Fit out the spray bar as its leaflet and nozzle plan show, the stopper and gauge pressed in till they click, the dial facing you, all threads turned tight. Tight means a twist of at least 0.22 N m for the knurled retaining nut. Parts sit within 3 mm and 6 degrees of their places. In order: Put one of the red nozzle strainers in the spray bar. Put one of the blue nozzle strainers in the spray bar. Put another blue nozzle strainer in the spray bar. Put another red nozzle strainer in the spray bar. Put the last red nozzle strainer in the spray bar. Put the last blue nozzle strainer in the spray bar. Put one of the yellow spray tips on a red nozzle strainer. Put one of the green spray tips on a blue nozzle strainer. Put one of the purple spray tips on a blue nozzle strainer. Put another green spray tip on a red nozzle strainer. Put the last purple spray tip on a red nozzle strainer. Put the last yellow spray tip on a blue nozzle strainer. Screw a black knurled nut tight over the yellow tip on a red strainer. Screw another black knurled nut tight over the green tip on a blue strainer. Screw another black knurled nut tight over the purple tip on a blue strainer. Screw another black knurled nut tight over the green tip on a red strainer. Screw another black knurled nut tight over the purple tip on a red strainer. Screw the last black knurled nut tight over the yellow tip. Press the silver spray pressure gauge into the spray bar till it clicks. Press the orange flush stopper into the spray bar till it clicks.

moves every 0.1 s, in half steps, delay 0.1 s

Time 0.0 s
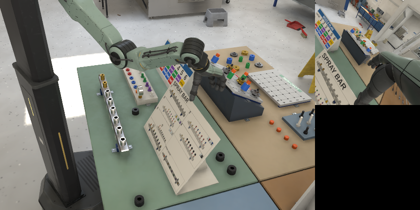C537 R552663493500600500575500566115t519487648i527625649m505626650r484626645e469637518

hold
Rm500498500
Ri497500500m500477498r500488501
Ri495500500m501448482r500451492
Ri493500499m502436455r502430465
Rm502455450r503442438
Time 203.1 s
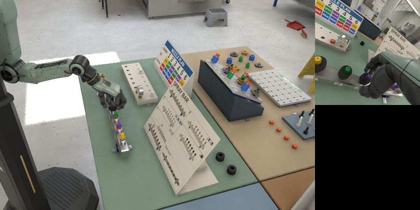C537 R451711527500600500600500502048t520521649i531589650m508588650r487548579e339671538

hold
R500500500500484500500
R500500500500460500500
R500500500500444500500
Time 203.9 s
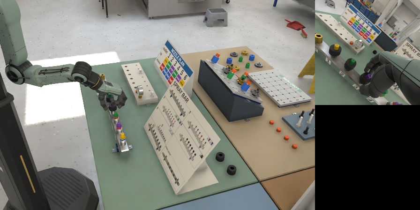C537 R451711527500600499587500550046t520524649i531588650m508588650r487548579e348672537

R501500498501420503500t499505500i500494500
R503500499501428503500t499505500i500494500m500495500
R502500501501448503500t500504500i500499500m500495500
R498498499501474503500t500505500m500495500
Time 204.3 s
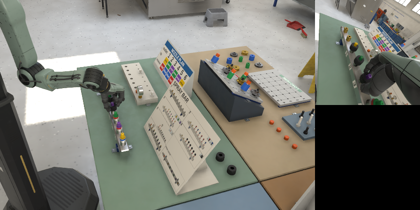C537 R451711527501600500545500589035t519529649i531583651m508583650r487548579e364672530

Rt500500499i499497499m501500500
Rt501510497i499490498m500495498r500500499
R497500501500500500500t502521494i498485497m500489496r500500497
Rt503532489i498480494m499483493r500500496
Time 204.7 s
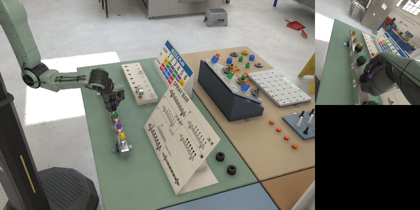C537 R451711527500600500535500594031t520532648i531582650m508582650r487548579e368671529

R498500499500514500500t503532489
R498500499500540500500t503532489i497481494r500500497
R498500499500562500500r500500497
R498500499500574500500r500500497
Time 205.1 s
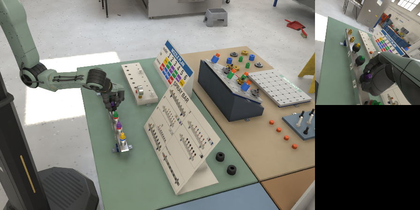C537 R451711527500600500547500588027t518533648i532580650m508580650r487548575e364672530

R500500500498580499500t506532489r500501497
R501500498498578499500
R501500498499568497500m500484494r500501497
R502498496499542497500
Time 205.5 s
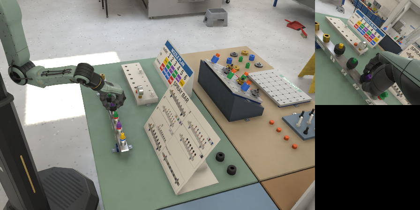C537 R451711527499600500587501549027t516533648i532579650m508580650r487549571e349672536

hold
R502500496500504500500t510532489m499482493r500501498
hold
Rt511532489r500502499
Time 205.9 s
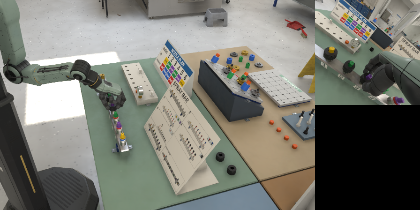C537 R451711527500600500595500532027t515533648i532579650m509581650r487550569e344672538

R502498496498504499500
R502498496498516499500t512532489
R502500496500530500500
R502500494500540500500
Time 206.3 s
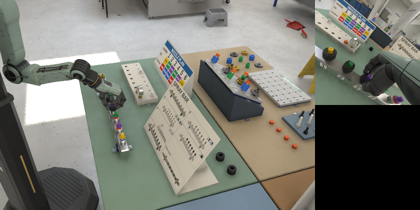C537 R451711527500600500596500528027t515533648i532579650m509581650r487552568e343672538

R502498496498548499500t513533488
R500498496498546499500
R500498494500540500500
R500498494500526500500
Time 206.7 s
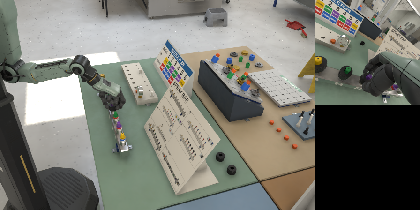C537 R451711528500600500600500498027t515533648i532579650m509581650r487552568e338671537

R500498494498512499500t516533488m498481492
hold
Rt518534488
Rt515527492i497487496m498485494
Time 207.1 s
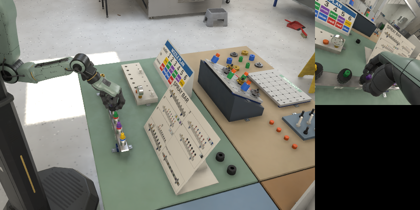C537 R451711528500600500599500489027t514533648i532578650m509581650r487552568e337671537

Rt506511498i498495499m499494498
Rt500499500i500501500m501500500
R500496494m501500500
Rm500501500
Rt500500499i499500500
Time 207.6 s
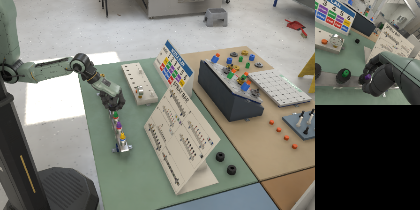C537 R451711527500600500599500487031t514531648i533581650m510582650r487552568e337671537

Rt500498500i500502500m500503500
Rt501494500i499506500m500506500r500499503
Rt504494500i498507499m499504499r500498507
Rt504497501i498504500m499501500r500497508
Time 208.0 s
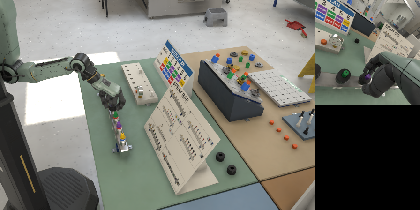C537 R451711527500600500599500486039t514527648i532585650m509586650r487551569e337671537

R500496500t504500501i499501500m499500500r500498507
R500484500t502497500i500503500m500503500r500499505
R501468503t502494500i500505500m500506500
R508454508r500500502
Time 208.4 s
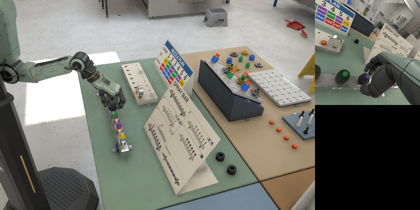C537 R451708527500600500599500486046t519524649i531589650m508588650r487548578e338671537

R521450517
R546460534499498502500
R567476547498496504500
R581492551499494502500
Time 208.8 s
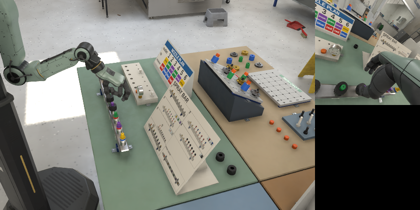C537 R458699532499600499599500487054t520520649i531592650m509592650r487548580e346672535

R588504550500494500500
R588512543500494500500
R589518537500494500500
R590522533
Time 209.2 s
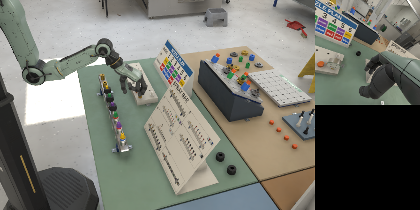C537 R477700543498600498600502492054t520520649i531592650m509592650r487548580e365672535

R592524530501496498500
R593528526502494496500
R592530523502494496500
R591530521502494496500
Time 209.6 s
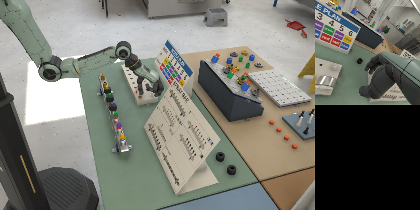C537 R498706549498600498600502496054t520520649i531592650m509592650r487548580e383668538

R590530518
R589530515502496496500
R584532511502496496500
R575532507502496496500
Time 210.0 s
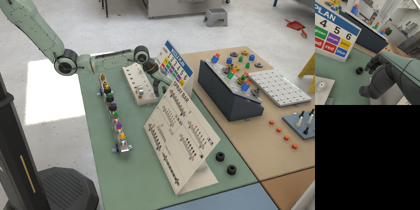C537 R518712554498600499600502499054t520520649i531592650m509592650r487548580e401661540

R566534504
R551534502502498496500
R532534500
R518528499
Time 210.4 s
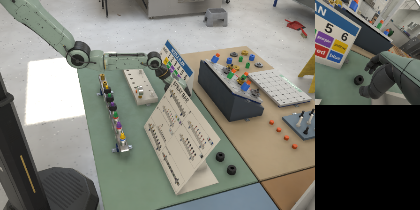C537 R531720555498600500600502501054t520520649i531592650m509592650r487548580e416651541

R505518498
R501508498
R498504499501500498500
hold
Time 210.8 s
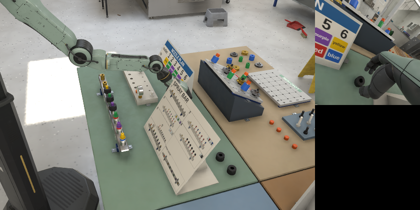C537 R532723555499600500600501501054t520520649i531592650m509592650r487548580e419649541

hold
hold
R499514502
R498530504
R498540504
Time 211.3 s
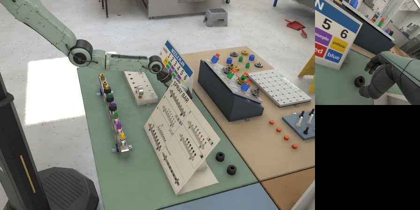C537 R532724555500600500600500501054t520520649i531592650m509592650r487548580e419649541

R502542501t500503500i500498500m500498500
R502536501t500507500i500495500m500495500
R500524500t500506500i500494500m500495500
R498510499t500505500i500494500m500495500
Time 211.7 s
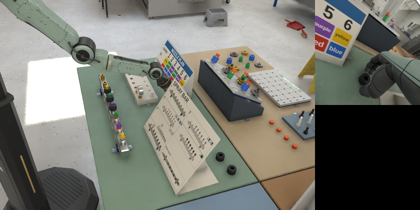C537 R533733556499600500600501501049t520522649i531590650m509590650r487548580e422646542

Rt500504500i500494500m500495500
Ri500494500m500495500
Rt500504500i500494500m500495500
Rt500504500i500494500m500495500
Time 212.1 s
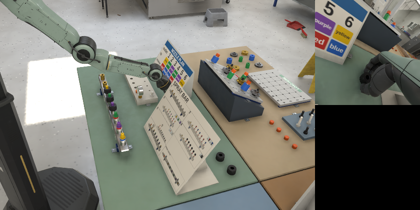C537 R532734556500600500600500501036t520528649i531582650m509584650r487548580e423646542

Rt500499500i500499500m500495500
Rt500501500i500498500m500499500
Rt501514497i499493498m499495498r500500498
Rt502526493i498488496m499491496r500500496
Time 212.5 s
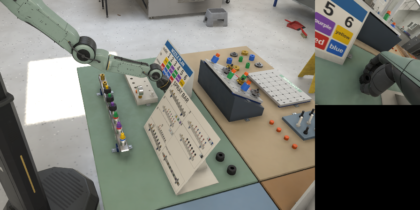C537 R532734556500600500600500501033t520528649i531579651m509580650r487548580e423646542

Ri498488496
Ri498487496m500490496r500500496
Rt503524493m500489496r500500497
Ri498486496r500500497
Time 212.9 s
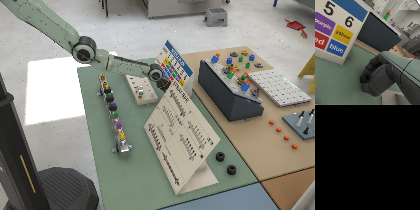C537 R532735556500600500600500501029t519531648i531579650m508579650r487548575e423646542

Rt503525493r500501497
Rm499488496r500501497
Rt503526493r500501497
R500492500t504527492i498485496m500488495r500501497
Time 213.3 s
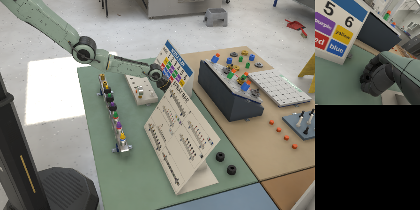C537 R532734556500600500600500501029t519531648i531578650m508579650r487549571e423646542

R500480500m500488495
R492468499500498500500t504528491r500501498
R478462495498494499500t504529491i497485495m499487495r500502499
R466462492498492499500t504530491i497484495m500486495
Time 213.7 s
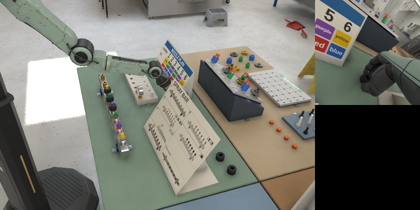C537 R532730556500600500600500502028t519531648i531578650m508579650r487550568e420648541

R454464492498490499500t504531489i497483494m500486494
R444466490498486499500
R438468487497484501500
R432468482497484501500
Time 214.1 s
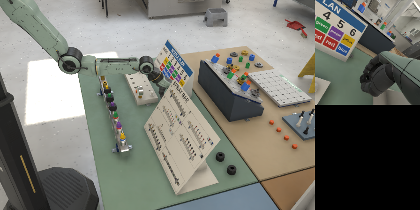C537 R521721553502600498599498511028t519531648i531578650m508579649r487552567e406658539

R423466477498480499500
R415464471498478499500
R412462466499478502500
R414464462499476502500
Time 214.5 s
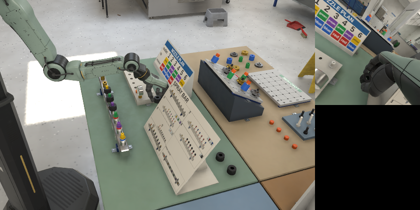C537 R504713548504600497596497526028t519531648i531578650m508579649r487552567e390666536

R417466455499476502500
R420468447501476503500
R422468442500476504500
R427468437500476504500
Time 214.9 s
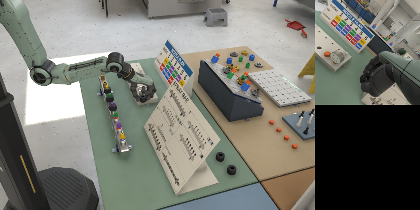C537 R486705537505600498590497543028t519531648i531578650m508579649r487552567e376670532

R430468434502476505500
R432470430502478505500
R434472429501478507500
R436476430500478506500
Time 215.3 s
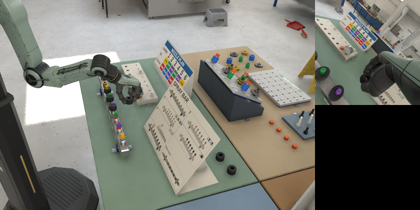C537 R470698523504600499581497558028t519531648i531578650m508579649r487552567e370671529

R441480434500480506500
R454494450500486506500
R469508465500490504500t505531490
R484514482
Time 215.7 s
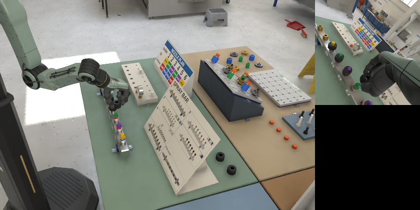C537 R458695511501600500573499568028t519531648i531578650m508579649r487552567e370671526

R496512494
hold
R501502498499500502500
hold
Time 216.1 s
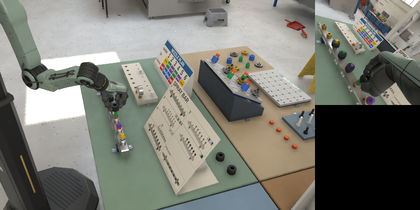C537 R457697509500600500572500569028t519531648i531578650m508579649r487552567e369671525

hold
hold
R499514502
R499528502
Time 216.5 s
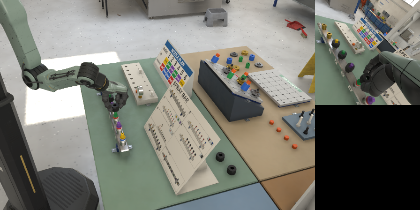C537 R457698509500600500572500569028t519531648i531578650m508579649r487552567e370671525

R499536502
R500536500
R500530500
R500520500
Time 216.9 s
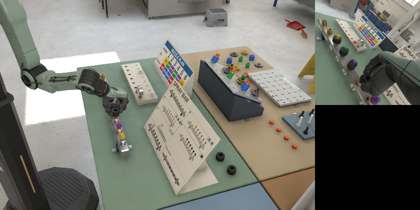C537 R457706509500600500572500569028t520531648i531578650m508579649r487552567e368671526

R500514500
R499514502
R499516502
R500514500
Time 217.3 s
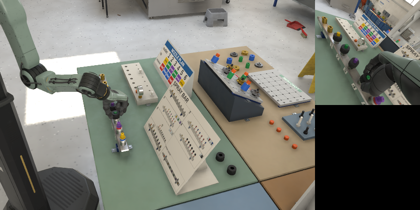C537 R457709509500600500572500569028t520531648i531578650m508579649r487552567e367671527

R500508500
hold
hold
R499502497500528500500t504533489i498482494m499485494
R499502497499556502500
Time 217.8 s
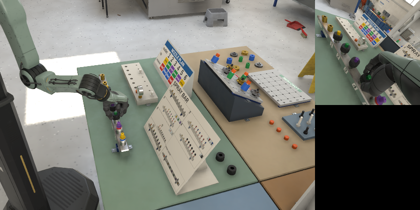C537 R457711510500600500572500569028t520531648i531578650m508579649r487552567e366671527

R499500497500566500500
R499502497498568499500
R499502497498570499500t503525493i497486496m500488496
R499500497500566500500t501509498i499495499m500496499
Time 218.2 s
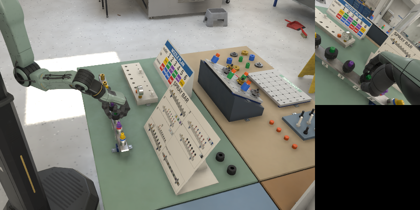C537 R457711509499600500595501530028t520532648i532578650m508579649r487552567e356673534

R499500497500562500500t500499500i500501500m500501500
R499500497498540499500
R498500499498516499500i500501500m500501500
Rt500500499
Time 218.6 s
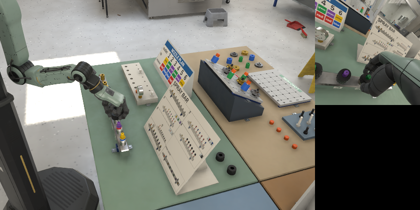C537 R457710509499600501599501488032t520529648i532580650m508580650r487552567e348672537

Rt500498500i500502500m500503500
R500498500t500494500i499507500m500507500r500498503
Rt500493500i499510499m500507500r500497507
R517500511t500496500i499506499r500497508
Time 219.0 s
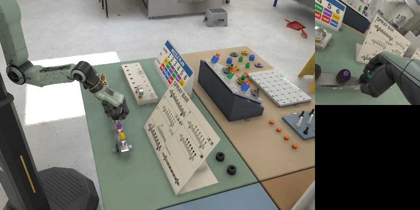C537 R457710509499600500599501486037t520527648i532583650m508584650r487552568e348672537

R536504524i499502500r500499507
R545504521r500500505
R546502508t500504500
R543502490t499509500r500500502
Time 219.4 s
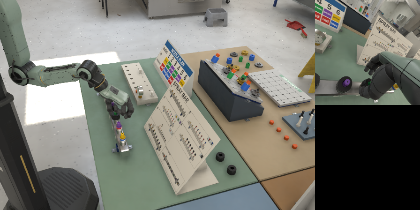C537 R463711513499600500599501486053t520517649i531589650m508588650r487549578e352673535

R538502472t497512500
R523500460499498497500t493513499
R503500451t489509499
R482500456t487502499
